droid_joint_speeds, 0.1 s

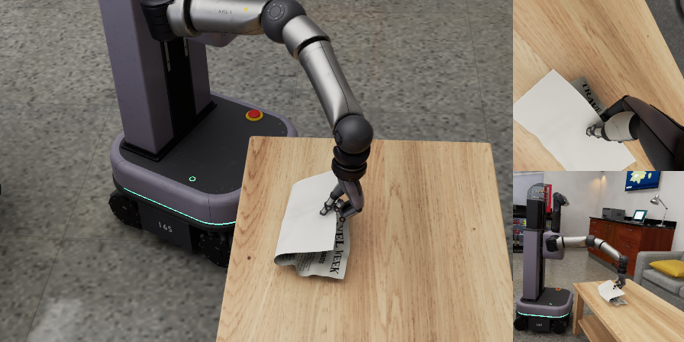R joints 104 -9 -53 58 -130 67 120, 543 -315 504, -58 -35 -74, 70 25 -67, 0, tips 12 35 106, 13 46 106, 5 36 58, -8 35 51. Torso joints 366. Camera 1108 -1379 1699, -42 61 -67, 85 53 -5

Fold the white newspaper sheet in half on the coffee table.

[0.10, 0.14, 0.13, 0.23, 0.25, -0.25, -0.01, 1.00, 0.000, 0.000, 0.000, 0.000, 0.000, 0.000, 0.000, 0.000, 0.000, 0.000, 0.000, 0.000, 0.000]
